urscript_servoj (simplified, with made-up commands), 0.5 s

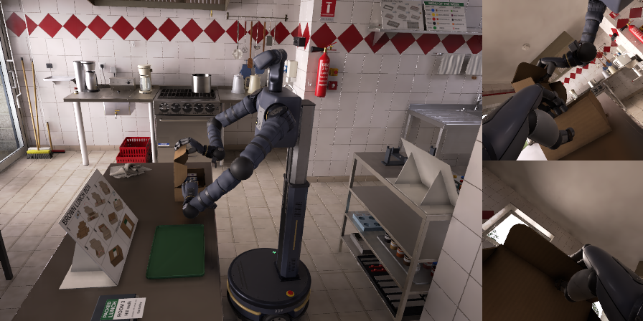R joints 56 21 -102 106 -55 -96 100, 547 -8 1110, 94 -1 -33, 33 1 94, 0, tips 15 41 123, 22 53 124, 3 53 126, -12 54 121, -28 54 110. L joints 58 43 -107 61 15 77 42, 470 151 946, 0 -83 -56, 1 56 -83, 32, tips 15 -23 125, 21 -69 126, 4 -71 126, -13 -70 122, -28 -73 109. Torso joints 829. Base. Camera 497 1674 1740, -16 -91 -38, -99 16 3
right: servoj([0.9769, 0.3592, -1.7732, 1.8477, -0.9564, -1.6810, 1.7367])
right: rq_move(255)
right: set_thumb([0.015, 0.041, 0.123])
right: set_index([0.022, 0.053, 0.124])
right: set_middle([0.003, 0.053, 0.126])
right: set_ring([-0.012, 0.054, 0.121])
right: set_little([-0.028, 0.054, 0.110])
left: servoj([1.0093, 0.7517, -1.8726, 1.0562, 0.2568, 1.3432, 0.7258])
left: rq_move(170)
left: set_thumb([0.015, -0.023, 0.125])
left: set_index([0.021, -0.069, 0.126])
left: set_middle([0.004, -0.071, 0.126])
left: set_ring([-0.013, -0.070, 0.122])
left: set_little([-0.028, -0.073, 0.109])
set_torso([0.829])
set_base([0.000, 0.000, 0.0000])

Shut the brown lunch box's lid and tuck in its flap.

right: servoj([0.9924, 0.3755, -1.6768, 1.9404, -0.7430, -1.6471, 1.6478])
right: rq_move(252)
right: set_thumb([0.015, 0.038, 0.123])
right: set_index([0.022, 0.056, 0.124])
right: set_middle([0.003, 0.055, 0.126])
right: set_ring([-0.013, 0.056, 0.122])
right: set_little([-0.028, 0.056, 0.110])
left: servoj([1.0069, 0.7460, -1.8792, 1.0475, 0.2508, 1.3355, 0.7313])
left: rq_move(210)
left: set_index([0.021, -0.066, 0.124])
left: set_middle([0.004, -0.059, 0.122])
set_torso([0.828])
set_base([0.000, 0.000, -0.0001])
